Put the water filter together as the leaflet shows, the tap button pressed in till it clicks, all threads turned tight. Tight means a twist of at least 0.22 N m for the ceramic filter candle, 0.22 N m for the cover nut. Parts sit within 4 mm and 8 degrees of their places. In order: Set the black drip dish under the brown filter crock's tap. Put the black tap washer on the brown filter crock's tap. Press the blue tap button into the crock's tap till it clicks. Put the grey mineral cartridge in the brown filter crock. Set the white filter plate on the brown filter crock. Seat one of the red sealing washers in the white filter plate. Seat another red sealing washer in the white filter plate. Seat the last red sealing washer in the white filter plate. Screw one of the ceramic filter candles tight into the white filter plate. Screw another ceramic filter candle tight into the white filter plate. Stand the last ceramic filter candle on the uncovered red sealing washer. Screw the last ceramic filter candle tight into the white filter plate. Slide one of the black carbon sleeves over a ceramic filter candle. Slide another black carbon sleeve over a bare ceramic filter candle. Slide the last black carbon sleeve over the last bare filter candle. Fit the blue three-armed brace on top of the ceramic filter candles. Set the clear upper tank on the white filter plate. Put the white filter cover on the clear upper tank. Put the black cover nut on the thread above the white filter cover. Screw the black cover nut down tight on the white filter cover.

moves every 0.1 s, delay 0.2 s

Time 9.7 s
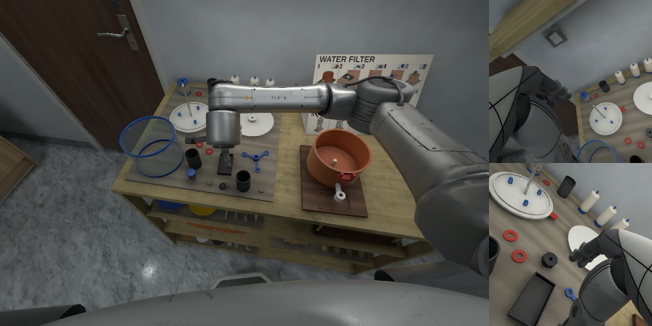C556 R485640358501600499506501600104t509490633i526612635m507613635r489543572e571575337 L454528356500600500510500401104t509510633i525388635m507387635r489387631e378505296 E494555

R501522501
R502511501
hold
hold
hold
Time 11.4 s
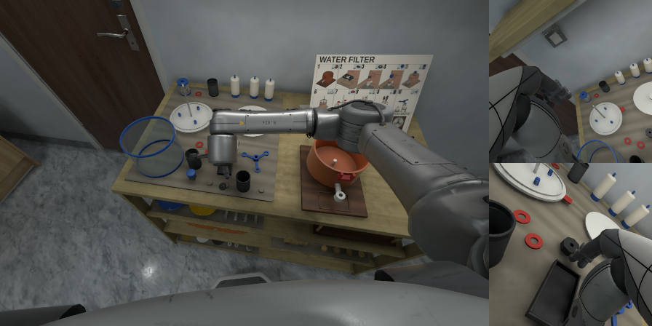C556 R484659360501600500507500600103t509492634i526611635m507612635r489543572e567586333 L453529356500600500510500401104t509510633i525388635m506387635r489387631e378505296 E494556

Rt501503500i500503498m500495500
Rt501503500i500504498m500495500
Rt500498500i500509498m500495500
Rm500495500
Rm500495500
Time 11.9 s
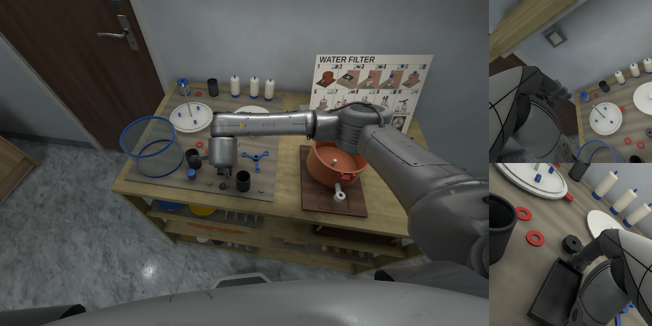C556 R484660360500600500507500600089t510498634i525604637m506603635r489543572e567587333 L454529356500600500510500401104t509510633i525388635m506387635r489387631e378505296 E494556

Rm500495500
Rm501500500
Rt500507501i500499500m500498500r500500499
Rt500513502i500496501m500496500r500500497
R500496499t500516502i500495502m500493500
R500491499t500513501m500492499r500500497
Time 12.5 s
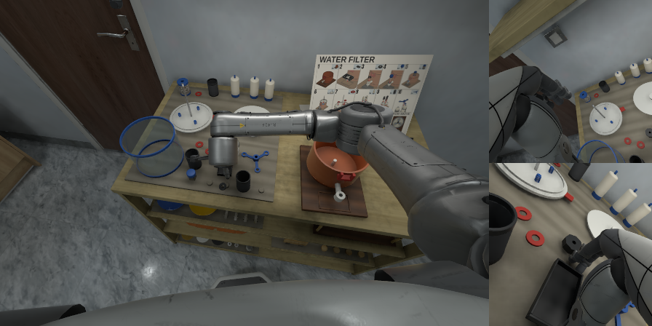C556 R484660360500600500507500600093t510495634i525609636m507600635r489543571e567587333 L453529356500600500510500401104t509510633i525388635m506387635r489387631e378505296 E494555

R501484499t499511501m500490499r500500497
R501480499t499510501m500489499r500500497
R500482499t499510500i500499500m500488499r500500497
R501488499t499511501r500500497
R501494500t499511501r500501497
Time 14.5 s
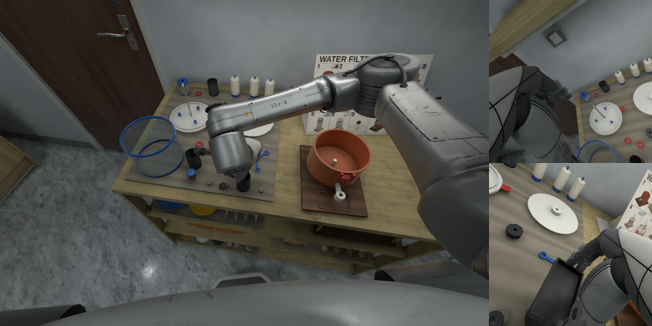C556 R502637339498600502547499589086t510499634i525603637m507601635r489547560e569565340 L453528356500600500510500401104t509510633i525388635m506387635r489387631e378505296 E494556

R550500463499528499500t499512501e501475503
R553500467499528499500t499512501e506474501
R555499470499528499500t499512501e510470500
R557499474499528499500t499512501e524476498
R559500477499528498500t499512501e543491493
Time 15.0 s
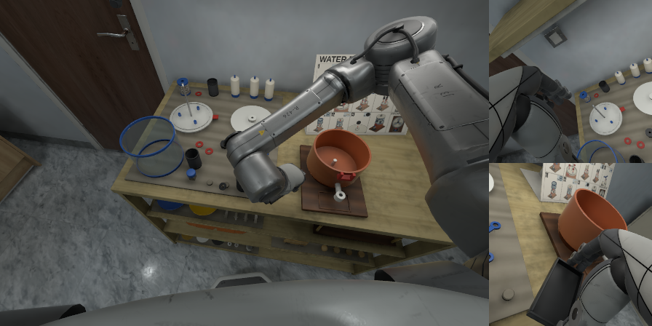C556 R528637319497600503584500554086t510499634i525603637m507601635r489547560e570552342 L454528356500600500510500401104t509510633i525388635m506387635r489387631e378506296 E494555

R559500481499527499500t499512501e555497485
R559503483499526499500t499512501
R552513486499523499500t499512501
R543523489500519499500t499512501
R530530493500514499500t499512501m500488500
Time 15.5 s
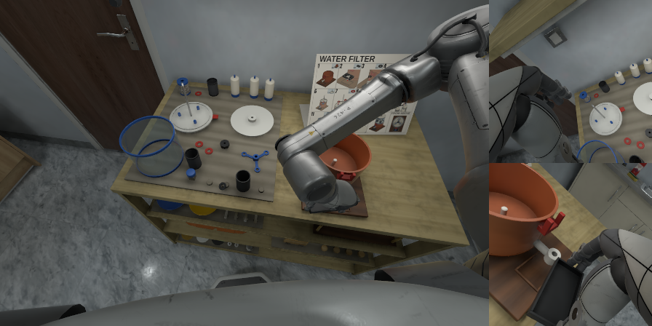C556 R559638309499600504600500507086t510499634i525603637m507601635r489547560e593545336 L453528356500600500510500401104t509510633i525388635m506387635r489387631e378505296 E494555

R519533495500509499500t499512501
R510527497t499512501
R505517498500502500500t499512501
R502508499t499512500
Rt499512500
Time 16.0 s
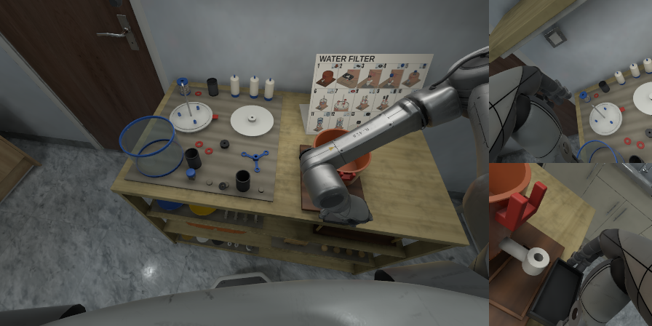C556 R572654306501600503599499488086t510499634i525603637m507600635r489547560e607554329 L453528356500600500510500401104t509510633i525388635m506387635r489387631e378505296 E494556

Rt499512500
Rt499512501
Rt499512501
Rt499512501
R499499499t499512501
R498499499t499512501
Rt499512501
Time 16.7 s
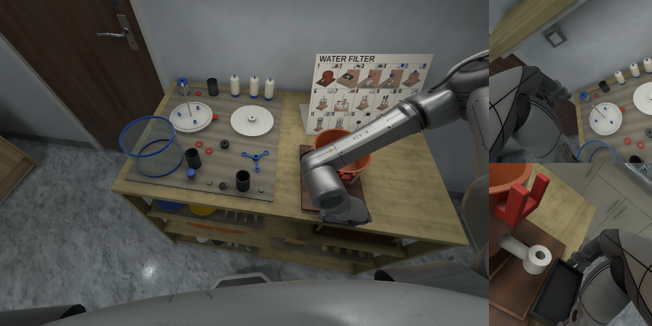C556 R572655306501600503599500487086t510499634i525603637m507600635r489547560e607556329 L453528356500600500510500401104t509510633i525388635m506387635r489387631e378505296 E494555

Rt499512501
Rt499512501
Rt499512501
R500499500t499512501
R501499502t499512501
R501499507t499512501
R502499512t499512501
R502499515t499512501
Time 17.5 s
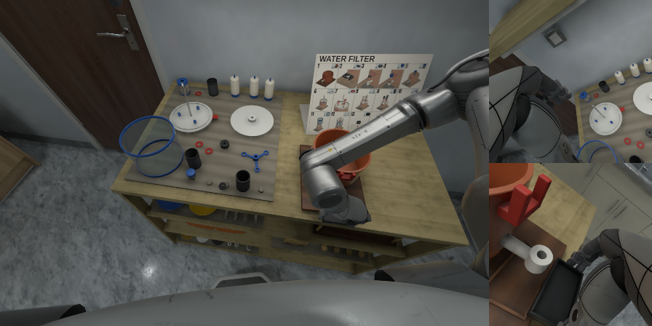C556 R572655307501600503599500487086t510499634i525603637m507600635r489547560e607555329 L453528356500600500510500401104t509510633i525388635m506387635r489387631e378505296 E494556

R502499516t499512501
R503499517t499512501
R503499516t499512501
R502499513t498512501
R501499509t498512501
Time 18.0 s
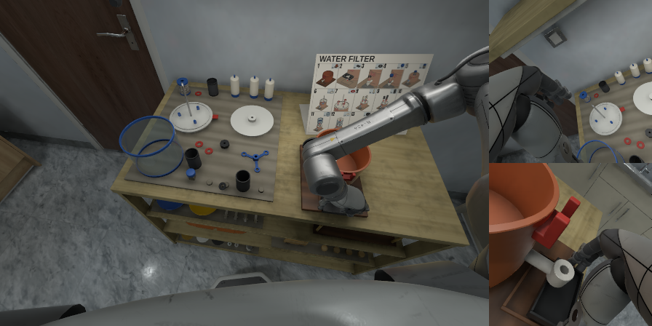C556 R573655315501600503599499487086t510499634i525603637m507600635r489547560e608552328 L453528356500600500510500401104t509510633i525388635m506387635r489387631e378505296 E494555

R500500504t498512501
R500502501t498512501
R500503499t498512501
R500504499t498512501
R500503499t498512501e495502502
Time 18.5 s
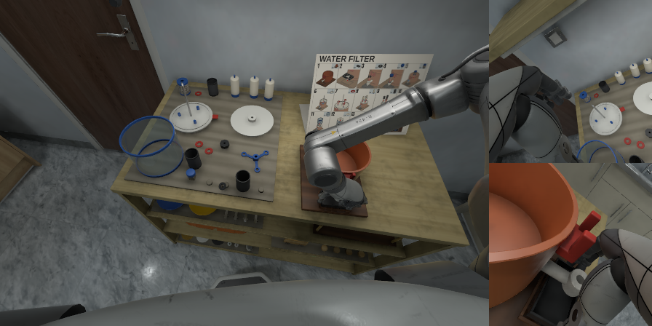C556 R574656320501600503599500487086t510499634i525603637m507600635r489547560e609551328 L453528356500600500510500401104t509510633i525388635m506387635r489387631e378505296 E494555

Rt498512501
Rt498512501
Rt498512501
Rt498512501
Rt499506501m500494500
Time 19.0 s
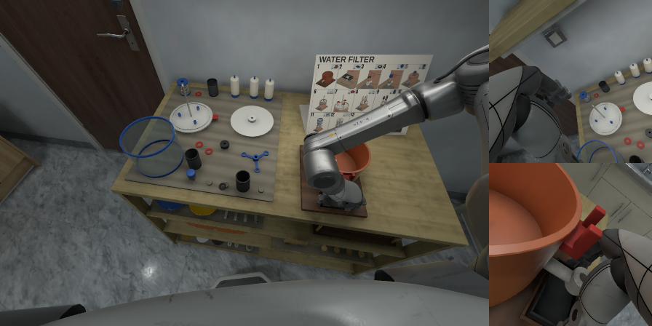C556 R574658320501600503599499487086t510499634i525603637m507601636r489547560e608552328 L453529356500600500510500401104t509510633i525388635m506387635r489387631e378505296 E494555

Rt500500499m500499500
Rt500499500i500501500m500501500
hold
Rt500500501i500502500m500501500
Rt500500501m500501500
R500497499t500498500i500501500m500503500
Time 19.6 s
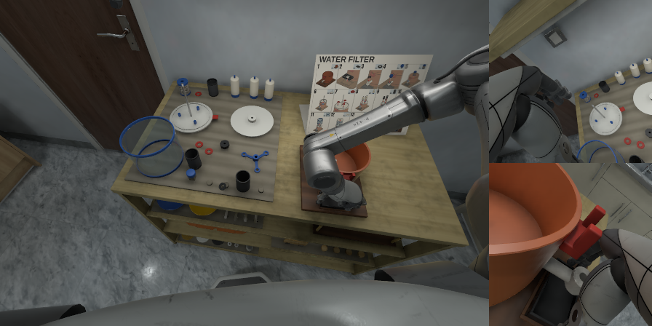C556 R574658320501600503599499487090t510497634i525604637m507602636r489547560e608552328 L453528356500600500510500401104t509510633i525388635m506387635r489387631e378505296 E494555

R500493499t500497500m500503500
R500483499i500502500m500504500r500499502
R500471499t500498500i500503499m500505500r500497506
R500473499i500503499r500497507
R499486499r500498507
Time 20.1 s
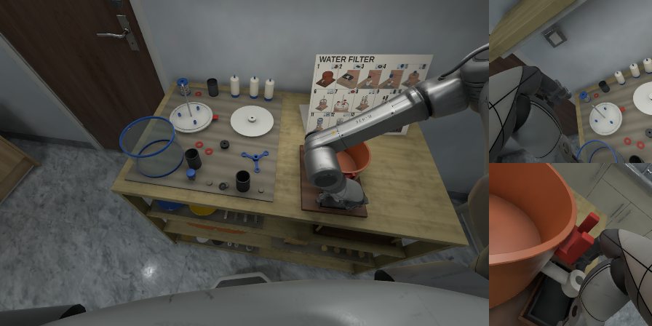C556 R574654320501600503599500487096t509494634i525606637m507605636r489547560e609549328 L453528356500600500510500401104t509510633i525388635m506387635r489387631e378505296 E494556

Rr500499505
Rr500500504
Rt500499500r500500502
Ri500504499
hold
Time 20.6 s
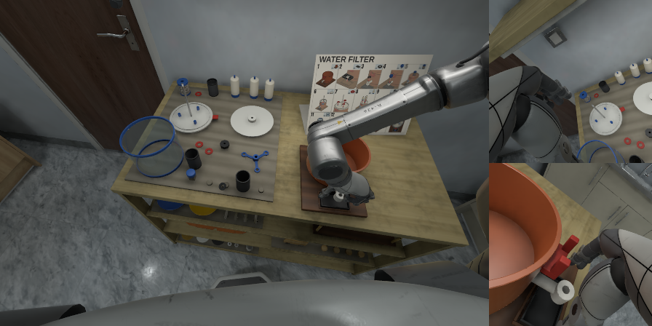C556 R574647320501600503599500487098t509493634i525606637m507609636r489543570e610544327 L453528356500600500510500401104t509510633i525388635m506387635r489387631e378505296 E494556

Ri499504499m499494500
Rt500499500i496503499m498469493
Rt500498500i493502499m498445470
Rt500498500i493502499m500449452
Ri498501499m498471456
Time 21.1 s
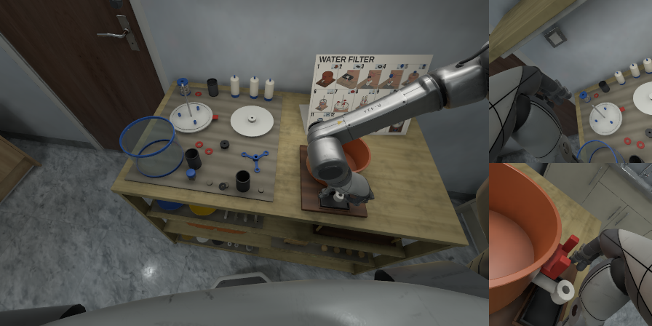C556 R574647320501600503599500487096t509492634i524610636m506599635r489544571e610544327 L453528356500600500510500401104t509510633i525388635m506387635r489387631e378505296 E494556

Rm500489477
Rt500499500i498503499
Rm501500495
R500495499t501505501i498500500
R498474499500499500500t502508501i499494501
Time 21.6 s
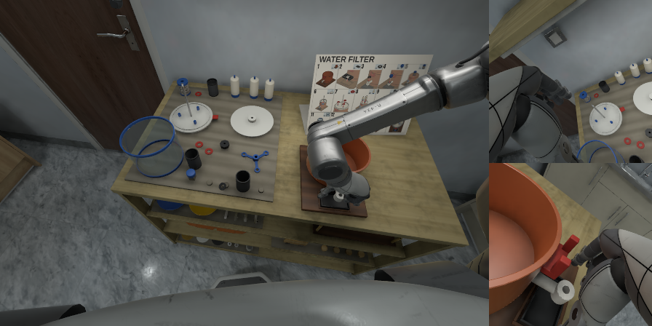C556 R574647320501600503599500487071t509490633i519608636m506547585r489544571e610544327 L453528356500600500510500401104t509510633i525388635m506387635r489387631e378505296 E494555

R495453500499497500500t502511501i499490501
R489448501499492500500t502510500i500490500e500463496
R481455502499487500500t502510499i500491499e490469502
R472468504498482499500t502509496i500490496e478480511
R465481506497477499500t502509493i499490493e466487518
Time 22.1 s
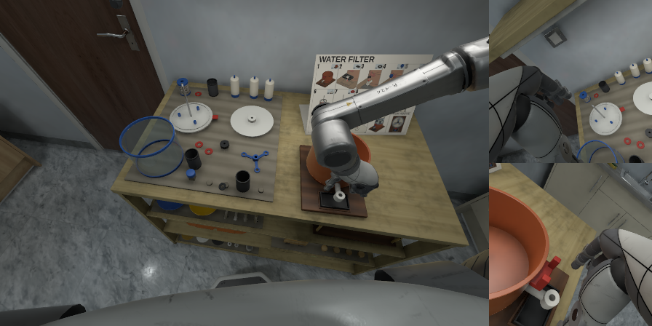C556 R571631321500600503600500493056t511502634i516601636m507547580r489544571e612533325 L453528356500600500510500401104t509510633i525388635m506387635r489387631e377505296 E494555

R460492507497473499500t503510490i500490490
R458498506497471499500t502510492i500491492
R457502506497471499500t502510495i501490495
R457505506497472499500t501508498i500496498
R458509506497472499500i500497499
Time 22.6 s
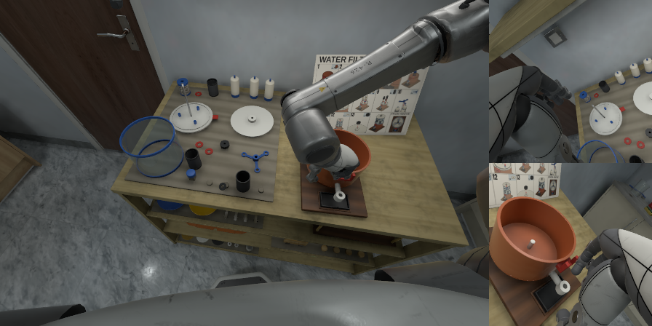C556 R553622324502600498593499538032t514518624i516584625m507547580r489544571e594526334 L453529356500600500510500401104t509510633i525388635m506387635r489387631e378505296 E494555

R458511506498471499500t500502501
R458512506498471499500t498494504i500496499
R458512506499471498500t499493501i500499500
R458512506499471498500t500498498i500498500e462500504
R458513506499471498500i500499501
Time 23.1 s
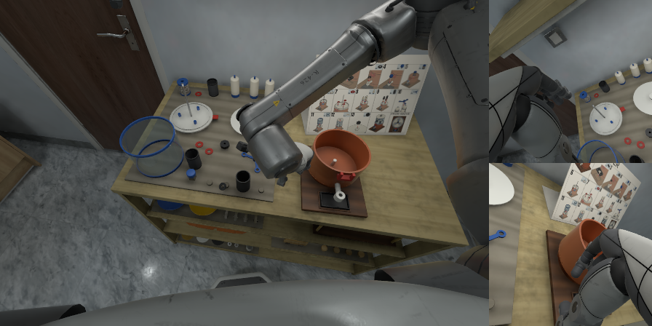C556 R529627328508600495560500580023t515524624i517578623m507547580r489544571e571529341 L453529356500600500510500401104t509510633i525388635m506387635r489387631e378505296 E494556

R458512506499472498500t501503498
R458512506499472498500t501505500
R458514506500471499500t500503500i500497499
R459516506501471499500t500506499i501493498m500500498r500500498
R460522506501472498500t500501500i500500499m500499500r500500501
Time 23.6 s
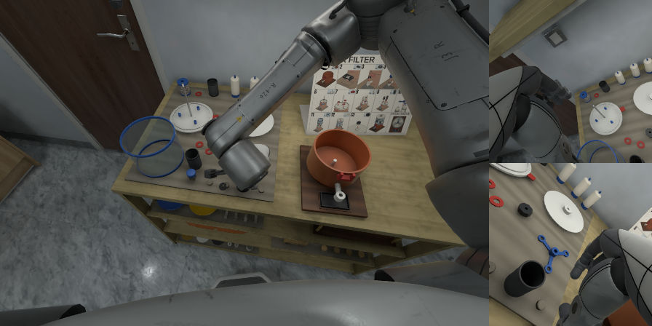C556 R506634331516599498509500600022t515523622i517576624m507547580r489544571e551529342 L453529356500600500510500401104t509510633i525388635m506387635r489387631e378505296 E494556

R461528505501473498500t500501500i500502500m500500501r500500501
R467533504501476499500
R475534504501482500500i500501501
R486527503500489500500
R494517501500494501500
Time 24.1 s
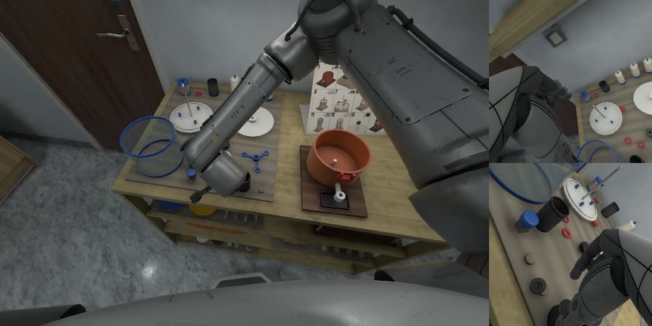C556 R484648335520598509459500591018t516526622i518575623m507547580r489544571e536536340 L454529356500600500510500401104t509510633i525388635m506387635r489387631e378505296 E494555

R499508500
hold
hold
R501499499
hold
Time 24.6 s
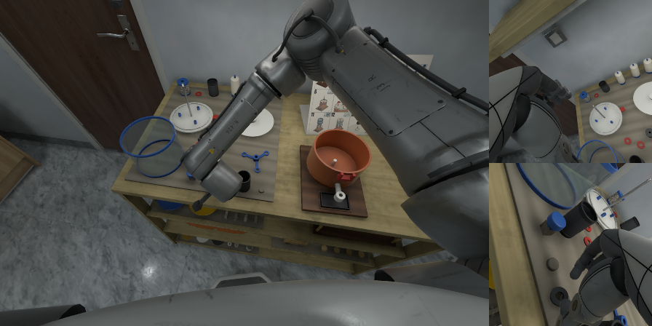C556 R480657336519598511449500586019t516526622i518575624m507547580r489544571e532543340 L454529356500600500510500401104t509510633i525388635m506387635r489387631e378505296 E494555

hold
R502499499
hold
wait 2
R502502500
R502505500
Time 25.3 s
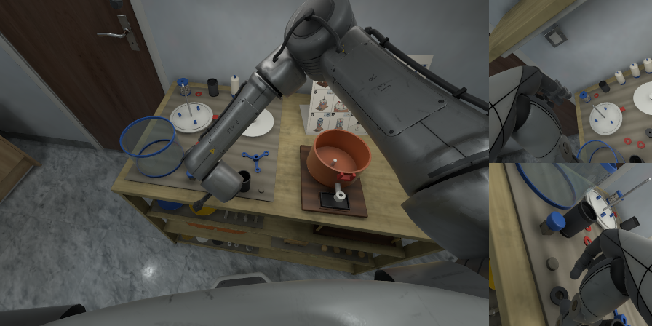C556 R480657336518598511449500586019t516526622i518575624m507547580r489544571e533543340 L454529356500600500510500401104t509510633i525388635m506387635r489387631e378505296 E494555

R501510499
R501512499
R501510499
R501507499
hold
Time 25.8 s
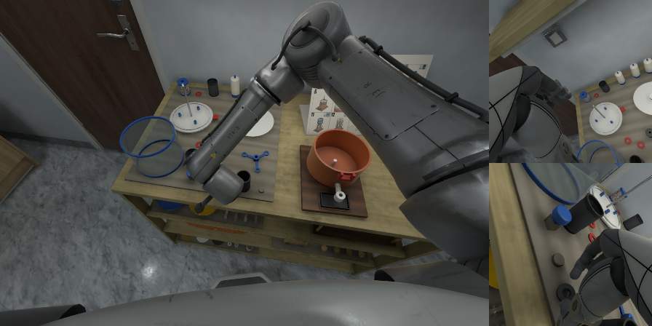C556 R480662336519598511449500586019t516526622i518575624m507547580r489544571e532546340 L454529356500600500510500401104t509510633i525388635m506387635r489387631e378505296 E494556

hold
Rt500501500i500498500
Rt501505500i501495500
hold
R501500499t501504500i501495500
Rt501504500i500495500
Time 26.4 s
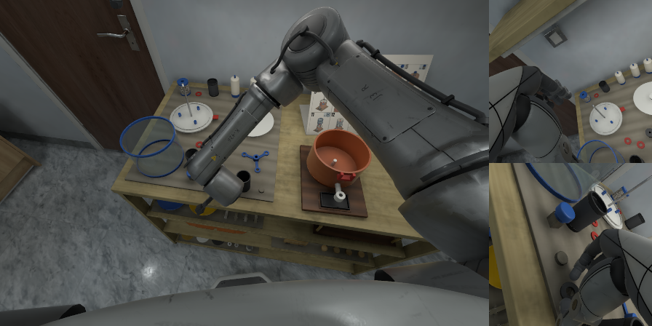C556 R480663336519598511449500586015t516529622i518572624m507547580r489544571e532548340 L454529356500600500510500401104t509510633i525388635m506387635r489387631e378505296 E494556

Rt501504500i500495500
Rt500500501i500499500
Rt500503499i500497498m500500499r500500499
R502499499t500505498i500495497m500500496r500500497
R502496499t500505498
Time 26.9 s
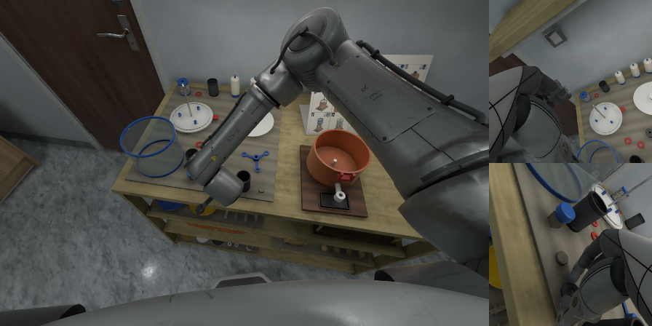C556 R480663336519598511449500586010t516531623i518569624m507547580r489544571e532548340 L454529356500600500510500401104t509510633i525388635m506387635r489387631e378505296 E494556

R501492499m500500497r500500497
R500487499t500504499i500496499m500500497r500500497
R500483500t500504499m500500497r500500497
R501485499t500504499i501496499r500501498
R501490499t500504499
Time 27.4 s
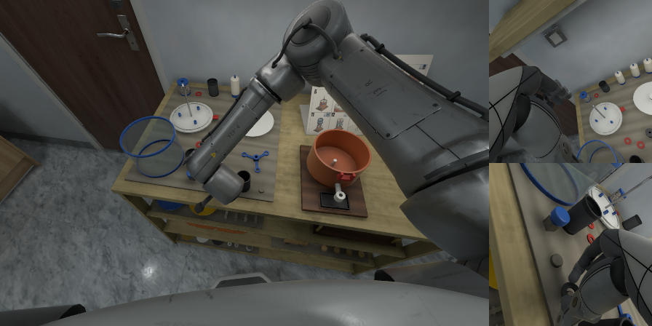C556 R480659336518598511449500586010t516531622i518569624m507547575r489544567e533545340 L454529356500600500510500401104t509510633i525388635m506387635r489387631e378505296 E494555

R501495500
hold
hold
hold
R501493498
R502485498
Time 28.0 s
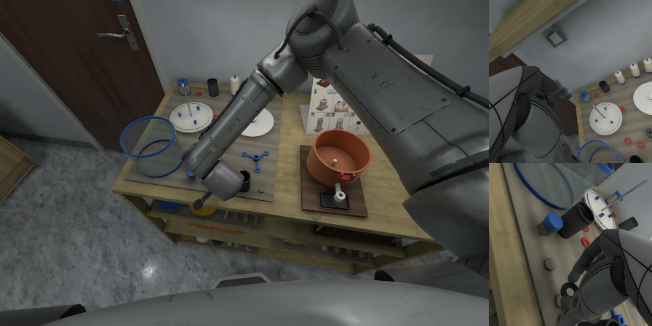C556 R480656336518598511449500586010t516531622i518568624m507547574r489545565e533541340 L454529356500600500510500401104t509510633i525388635m506387635r489387631e378505296 E494555

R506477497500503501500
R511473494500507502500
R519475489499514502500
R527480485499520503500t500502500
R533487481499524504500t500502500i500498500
